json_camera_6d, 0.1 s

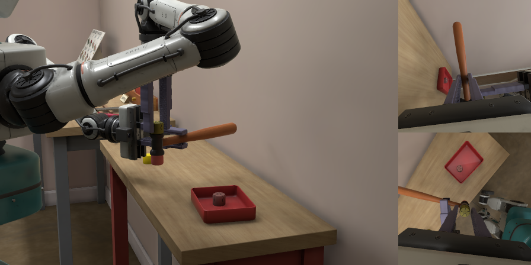R -94 -16 1312, 0 98 22, -67 16 -73, 39. L -43 14 1367, 85 12 -52, -1 -97 -23, 21. Base. Camera 442, 0 -98 -22
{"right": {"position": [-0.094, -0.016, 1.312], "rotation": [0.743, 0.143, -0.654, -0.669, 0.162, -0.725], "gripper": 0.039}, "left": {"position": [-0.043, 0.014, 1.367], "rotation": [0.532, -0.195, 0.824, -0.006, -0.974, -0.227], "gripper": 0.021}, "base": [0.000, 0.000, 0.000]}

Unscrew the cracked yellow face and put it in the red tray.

{"right": {"position": [-0.094, -0.016, 1.312], "rotation": [0.350, 0.203, -0.914, -0.937, 0.075, -0.342], "gripper": 0.039}, "left": {"position": [-0.043, 0.014, 1.366], "rotation": [0.532, -0.196, 0.824, -0.008, -0.974, -0.227], "gripper": 0.000}, "base": [0.000, 0.000, 0.000]}
